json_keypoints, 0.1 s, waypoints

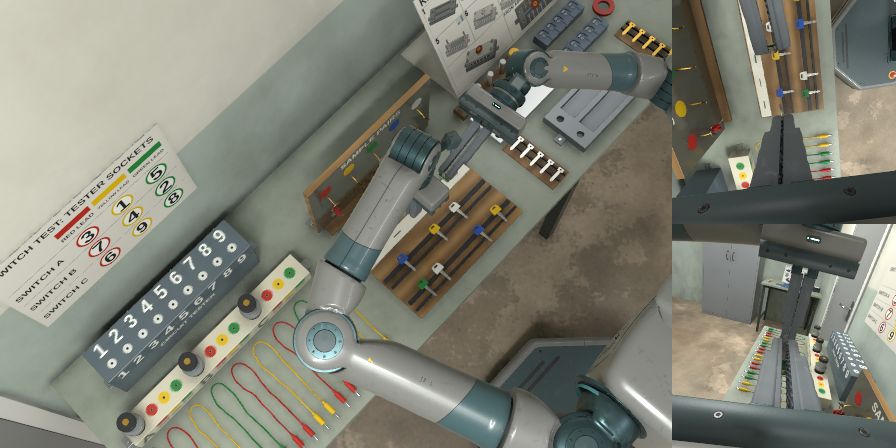R 566 -16 353, -8 99 -14, 99 9 7, 6. L 568 78 323, 0 0 -100, -100 0 0, 1. Base. Camera 185 508 1813, 30 -19 -94, -71 -70 -8
{"right": {"points": [575.0, -134.7, 369.7, 553.1, -17.4, 351.7, 578.8, -15.2, 353.5]}, "left": {"points": [568.2, 77.9, 442.7, 557.5, 78.2, 322.7, 578.6, 78.1, 322.7]}, "base": [0.0, 0.0, 0.000]}

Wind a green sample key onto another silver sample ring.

{"right": {"points": [566.3, -84.5, 371.2, 556.6, 35.5, 370.8, 576.6, 35.5, 370.8]}, "left": {"points": [568.6, 77.5, 442.5, 558.0, 77.8, 322.6, 578.0, 77.8, 322.5]}}
